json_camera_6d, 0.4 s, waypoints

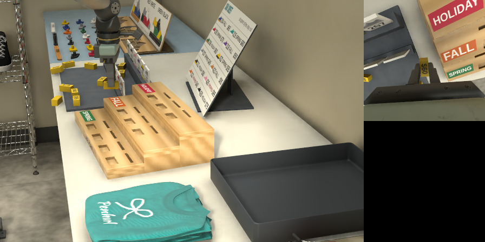R -209 -118 1805, 2 93 36, 0 36 -93, 19. Base. Camera 612, -2 -94 -35
{"arm": {"position": [-0.209, -0.118, 1.805], "rotation": [1.000, -0.017, -0.004, 0.003, 0.357, -0.934], "gripper": 0.019}, "base": [0.000, 0.000, 0.000]}

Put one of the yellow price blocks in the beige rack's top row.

{"arm": {"position": [-0.176, -0.130, 1.760], "rotation": [0.903, -0.168, 0.395, 0.429, 0.312, -0.848], "gripper": 0.013}, "base": [0.000, 0.000, 0.000]}
